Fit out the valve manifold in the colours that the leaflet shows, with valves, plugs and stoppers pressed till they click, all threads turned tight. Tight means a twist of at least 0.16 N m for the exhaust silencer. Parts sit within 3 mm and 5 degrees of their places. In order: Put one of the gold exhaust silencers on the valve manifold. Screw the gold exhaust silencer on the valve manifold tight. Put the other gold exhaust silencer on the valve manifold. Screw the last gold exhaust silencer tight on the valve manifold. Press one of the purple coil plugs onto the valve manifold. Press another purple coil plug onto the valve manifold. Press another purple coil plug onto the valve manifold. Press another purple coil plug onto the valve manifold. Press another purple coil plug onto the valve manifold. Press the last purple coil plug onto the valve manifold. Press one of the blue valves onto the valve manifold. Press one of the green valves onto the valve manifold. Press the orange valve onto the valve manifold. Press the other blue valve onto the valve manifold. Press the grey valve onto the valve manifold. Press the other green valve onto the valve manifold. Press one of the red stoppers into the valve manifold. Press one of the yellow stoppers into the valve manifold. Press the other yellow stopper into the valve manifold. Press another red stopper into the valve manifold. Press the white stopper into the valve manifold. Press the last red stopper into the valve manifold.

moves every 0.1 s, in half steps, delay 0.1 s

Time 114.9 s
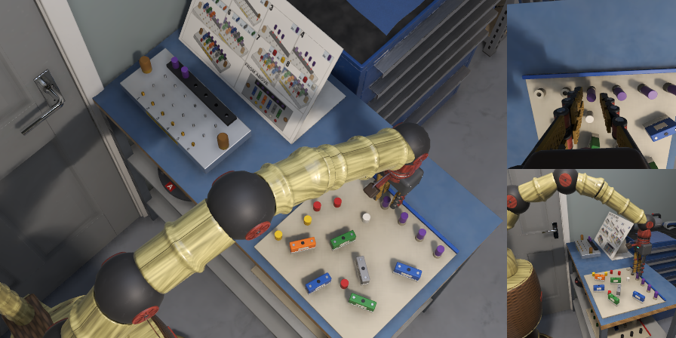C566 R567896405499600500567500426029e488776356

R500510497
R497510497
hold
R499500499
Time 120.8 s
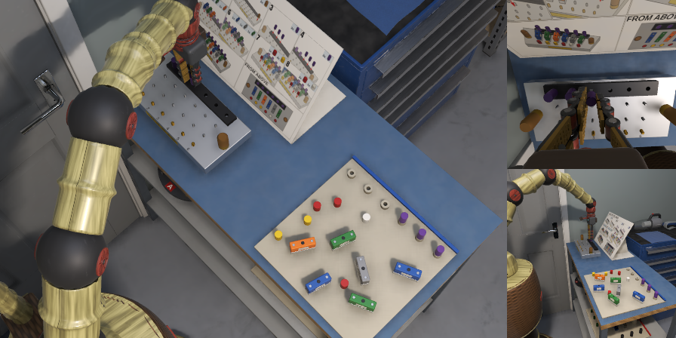C566 R456888482500600500567500426015e432769391

R501500499
R503504500
R503506500
R503508500
R500510497
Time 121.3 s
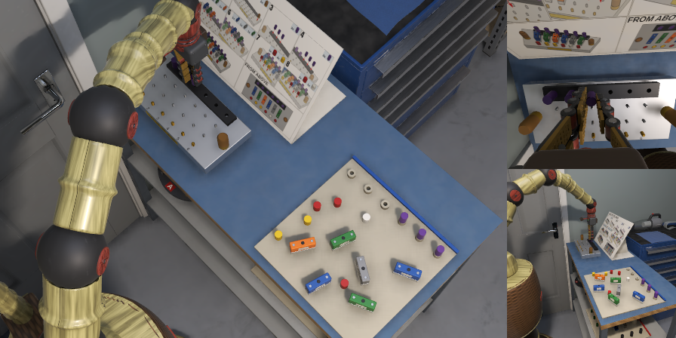C566 R456889483500600500567500426015e432770392

R500512497
R500518497
R500522497
R500524497
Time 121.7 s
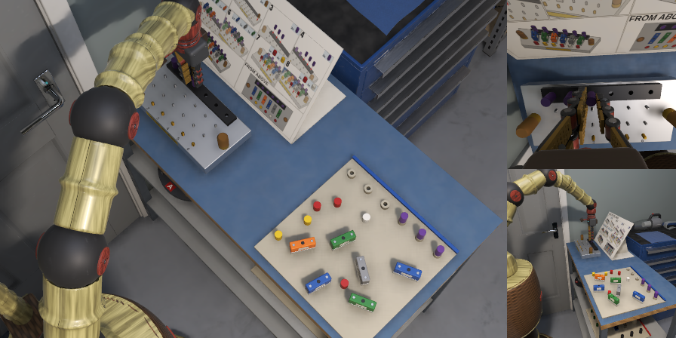C566 R456891483500600500567500426015e433771393

R500524497
R500518497
hold
R500510497
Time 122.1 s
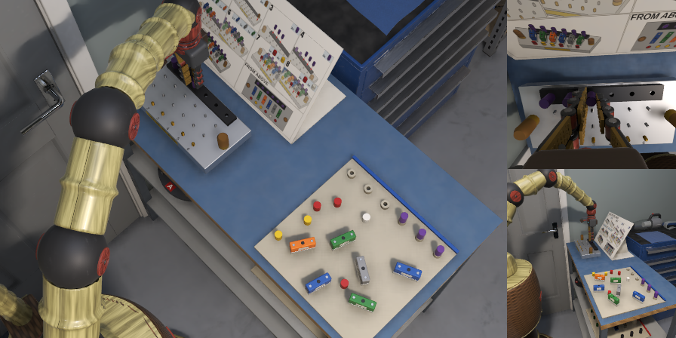C566 R456892483500600500567500426015e433772394

R500504497
R500498497
R500494497
hold
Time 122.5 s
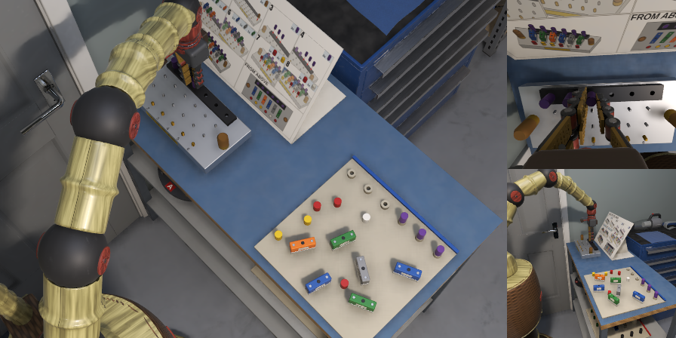C566 R457892483500600499567499426015e433772393

hold
R500494497501500499510
hold
hold
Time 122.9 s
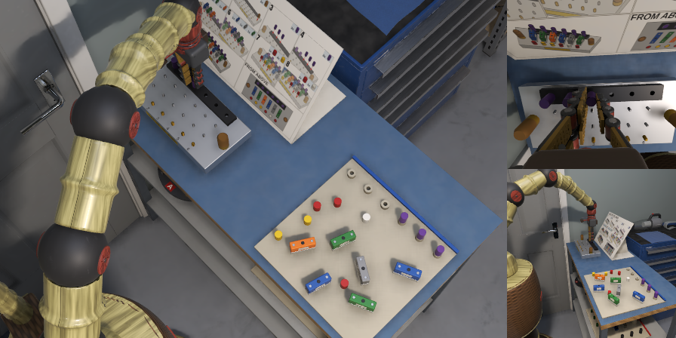C566 R456892483500600499567499426015e432771393

hold
R498494496
hold
hold
